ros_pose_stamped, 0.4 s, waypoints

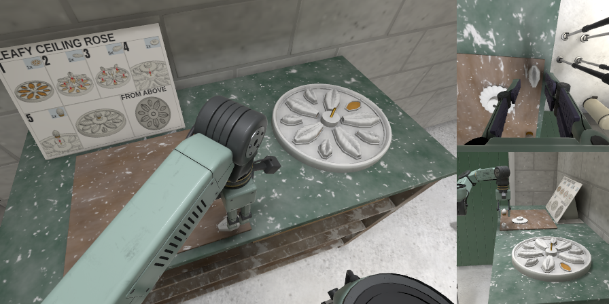R 481 92 96, 1 0 -100, -100 -7 -1, 46. Base. Camera 296 145 553, 57 -15 -80, -29 -96 -2
pose: {position: {x: 0.4807, y: 0.0916, z: 0.0955}, orientation: {x: -0.732, y: 0.682, z: -0.003, w: 0.002}}
gripper: {position: 0.0462}
base: {forward: 0.0000, left: 0.0000, turn_left: 0.000}

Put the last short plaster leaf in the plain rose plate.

pose: {position: {x: 0.4775, y: 0.0954, z: 0.0349}, orientation: {x: -0.734, y: 0.680, z: 0.001, w: 0.001}}
base: {forward: -0.0002, left: 0.0001, turn_left: 0.000}
